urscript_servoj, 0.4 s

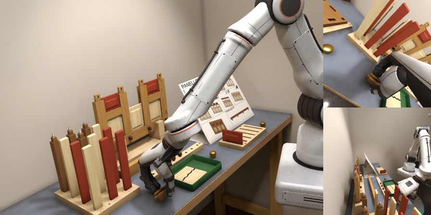R joints -40 20 119 -72 49 86, 534 236 36, -5 -17 -99, 96 -28 0, 40, tips 21 36 177, 34 97 179, 9 97 178, -14 57 94, -30 55 85. Torso joints 471. Base. Camera 99 1050 610, 42 -85 -30, -91 -41 -11
servoj([-0.6969, 0.3522, 2.0716, -1.2527, 0.8623, 1.4940])
rq_move(180)
set_thumb([0.021, 0.036, 0.177])
set_index([0.034, 0.097, 0.179])
set_middle([0.009, 0.097, 0.178])
set_ring([-0.014, 0.057, 0.094])
set_little([-0.030, 0.055, 0.085])
set_torso([0.471])
set_base([0.000, 0.000, 0.0000])

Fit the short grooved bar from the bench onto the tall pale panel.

servoj([-0.6962, 0.3647, 2.0724, -1.2635, 0.8536, 1.5140])
rq_move(212)
set_thumb([0.021, 0.044, 0.177])
set_index([0.034, 0.086, 0.179])
set_middle([0.009, 0.088, 0.178])
set_little([-0.030, 0.056, 0.084])
